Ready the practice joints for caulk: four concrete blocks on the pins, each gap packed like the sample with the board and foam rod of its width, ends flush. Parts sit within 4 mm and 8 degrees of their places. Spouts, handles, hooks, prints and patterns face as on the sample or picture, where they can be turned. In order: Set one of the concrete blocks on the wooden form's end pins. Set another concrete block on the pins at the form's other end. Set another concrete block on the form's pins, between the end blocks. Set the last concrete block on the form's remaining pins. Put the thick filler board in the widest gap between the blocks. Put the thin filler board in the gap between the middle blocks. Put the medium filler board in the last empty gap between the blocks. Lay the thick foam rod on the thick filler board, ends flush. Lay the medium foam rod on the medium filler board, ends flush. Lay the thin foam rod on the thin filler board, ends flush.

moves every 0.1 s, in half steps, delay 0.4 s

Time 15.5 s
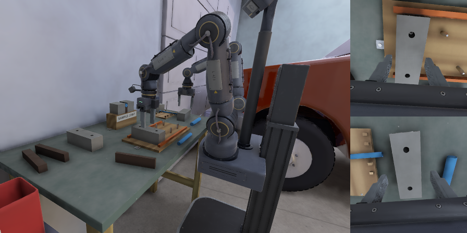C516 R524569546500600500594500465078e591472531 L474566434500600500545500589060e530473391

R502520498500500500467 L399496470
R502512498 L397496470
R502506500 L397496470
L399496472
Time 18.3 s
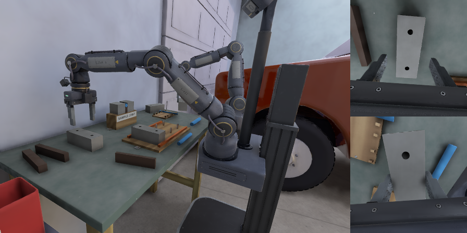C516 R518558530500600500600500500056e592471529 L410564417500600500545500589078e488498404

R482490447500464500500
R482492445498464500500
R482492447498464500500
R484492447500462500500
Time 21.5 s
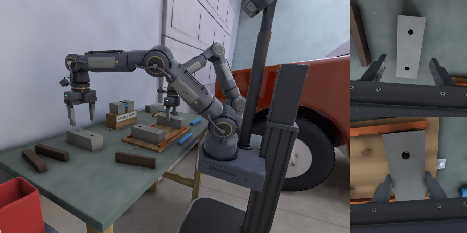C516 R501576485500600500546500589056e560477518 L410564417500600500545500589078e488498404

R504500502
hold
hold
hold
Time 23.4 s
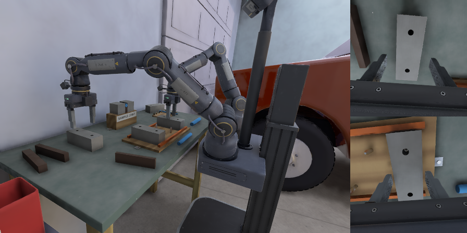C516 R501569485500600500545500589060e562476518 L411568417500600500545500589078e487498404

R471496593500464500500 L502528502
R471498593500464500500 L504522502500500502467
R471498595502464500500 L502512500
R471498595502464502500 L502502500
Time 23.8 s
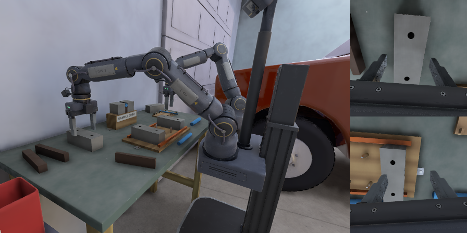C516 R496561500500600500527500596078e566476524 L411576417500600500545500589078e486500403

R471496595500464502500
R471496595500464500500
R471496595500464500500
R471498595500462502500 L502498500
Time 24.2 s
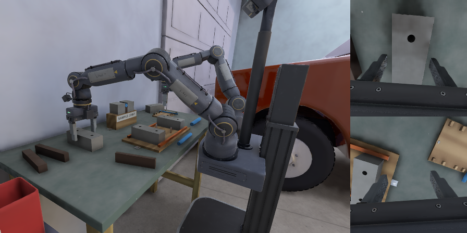C516 R489560519500600500501500600078e564479531 L411580417500600500545500589078e486501403

R473498590502464502500
R473496590502464500500
R471496591500464500500
R471498595500464500500
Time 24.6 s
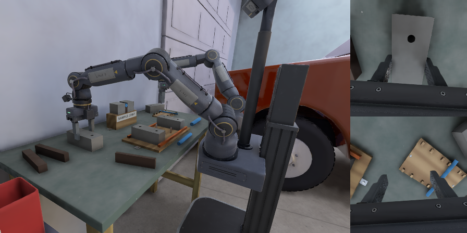C516 R482560540500600499474501596078e560485538 L411580417499600500545500589056e486501403

R471498591500464502500
R471498593502464502500
R475504584502468502500
R479514568500474500500
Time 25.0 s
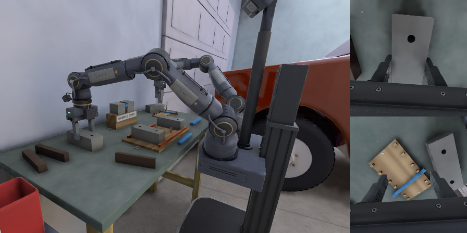C516 R476559560500600499449501586078e554493545 L411580417499600500545500589056e486501403

R489520539500484500500
R497522516
R502512502
hold
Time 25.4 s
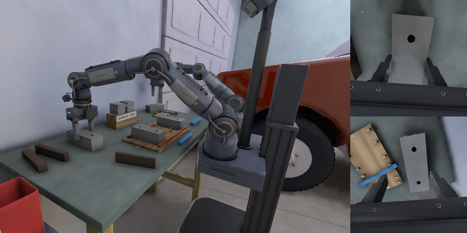C516 R470560579500600499429500571078e544506549 L411580417500600500545500589056e486501403

hold
hold
hold
hold
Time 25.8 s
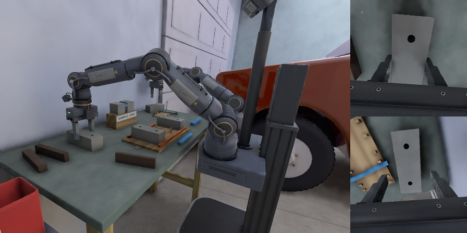C516 R469564582500600499426501567078e540513550 L411580417499600500545500589056e486501403

R502498498
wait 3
L504488500
L504472500
L502442500
L502414504
L519396511
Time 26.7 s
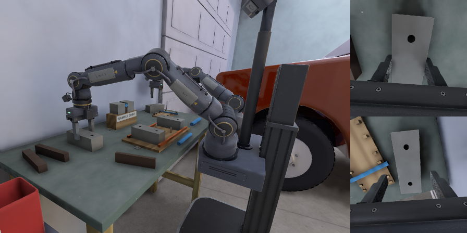C516 R468564582500600500426500567078e540513550 L411580417500600500545500589056e486501403

L537402517
L564432529e547450490
L585470539
L598486546
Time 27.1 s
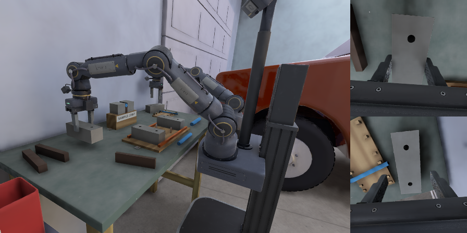C516 R468564582500600500426500567078e540512550 L411569417500600500545500589056e488498403

L598486544
L598488544500500498500
L596488545
L596490545
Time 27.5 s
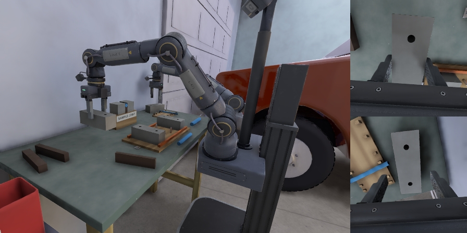C516 R468564582500600500426500567078e540512550 L426559424499600500545500589056e499487401

L596490545
L596488543
L596488547
L594490543
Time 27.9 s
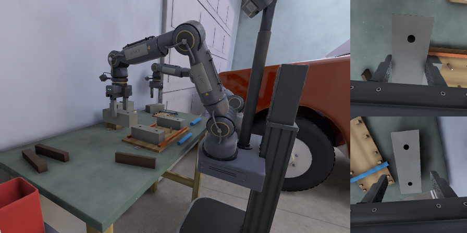C516 R468564582500600500426500567078e540513550 L446558434500600500545500589056e512478399

L594492543
L583498538
L569506533
L542512519
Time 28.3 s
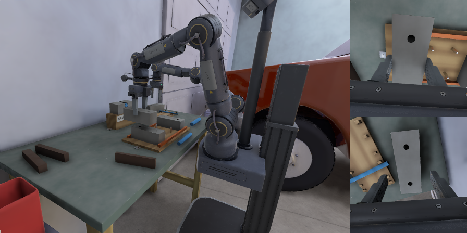C516 R468564582500600500426500567078e540513550 L467557443500600500545500589056e523474396

L517514507
R502498498 L504508500
L500498500
hold
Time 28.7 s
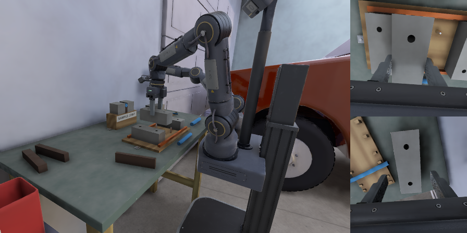C516 R468564582500600500426500567078e540513550 L483559451500600500545500589056e529472394

hold
L502504498
L502516498
L500526500
L500526500
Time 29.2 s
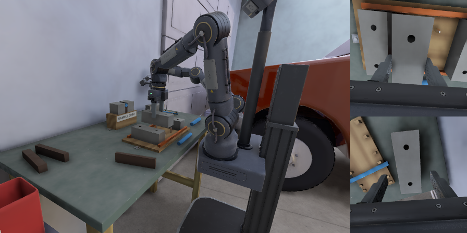C516 R468564582500600500426500567078e540513550 L484562451500600500545500589056e529472395

L502520500
L504514498
L502516498
L502518500
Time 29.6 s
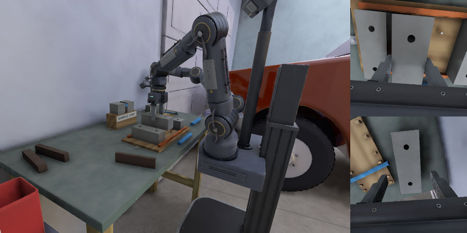C516 R468564582500600500426500567078e540513550 L484567451500600500545500589056e527472396

L502520500
L502522500500500500510
L502512500500502500504
L502498498
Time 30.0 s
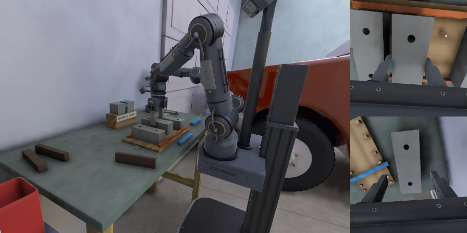C516 R468564582500600500426500567078e540513550 L484572451500600500545500589056e525473397

L502500498500500500500
hold
hold
hold
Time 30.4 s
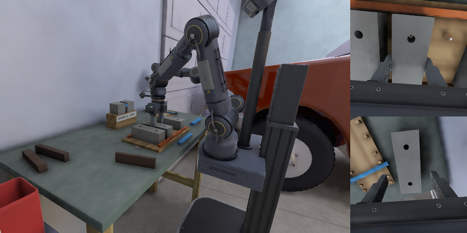C516 R468564582500600500426500567078e540513550 L484577451500600500546500589063e522474399

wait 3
R502506498 L502486500
R502514498 L502468498
R502522498502498500500 L500442496
R502528498 L491426489500500502486
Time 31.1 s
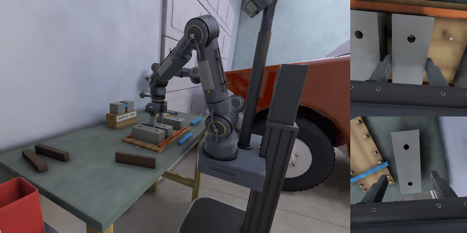C516 R468564582500600500426500567078e540513550 L484577451500600500546500589060e522474399

R502532498 L467440464502502502500
R502534498 L443464438502504504500
R502536498 L428488423502504504500
R502536498 L423500420500504504500
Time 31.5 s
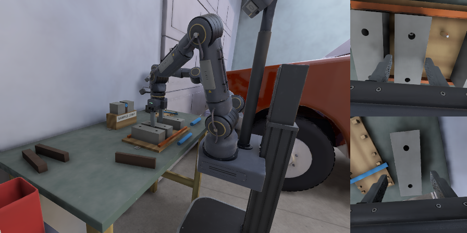C516 R468567582500600500425500567078e540513551 L483571451500600500545500589060e525473397

R502530498 L425504420500504504500
R502522500500500502467 L425504420502504506500
R502512500 L425504420502502506500
R502504500500500500500 L426504422502502506500
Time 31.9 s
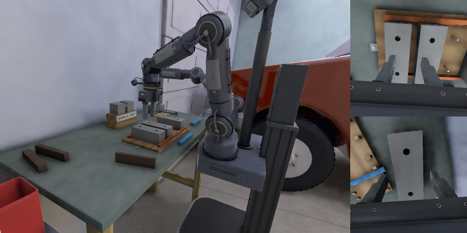C516 R468575582500600500425500567078e541513552 L472562440498600502547500588046e529472392

L423504420502504506500
L426504422502504506500
L425504420500504506500
L426504422500504506500
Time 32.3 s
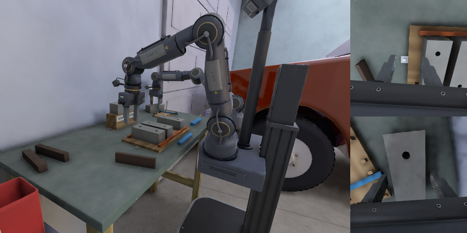C516 R468580582500600501425499567075e542514553 L456563423495600504550499587046e526474392

L426502422502504506500
L426502422502504506500
L426504422502504504500
L426504424502504504500
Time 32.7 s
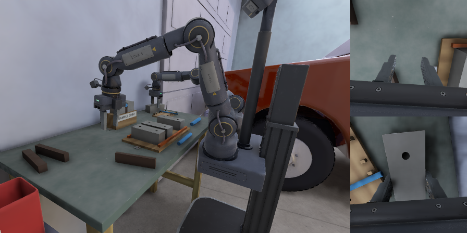C516 R468581582500600500425500566056e541514553 L439564405492599505552500585046e517478391

L426504422502504506500
L426504422502502506500
L432508429502502506500
L443514442
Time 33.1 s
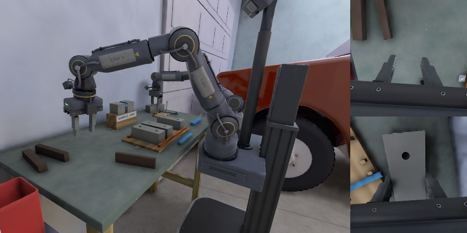C516 R468581582500600500425500566056e541514553 L422565388489599508555500583046e505486389

L465520463500502504500
L487524487
R504498500 L498512498
hold
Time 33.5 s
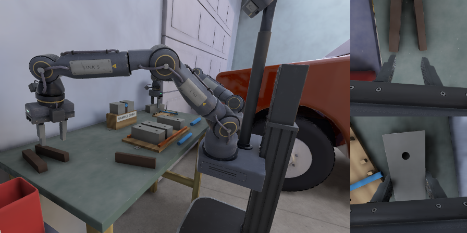C516 R468581582500600500425500566056e541514553 L407567372486599510557499582046e491501384

hold
hold
hold
hold
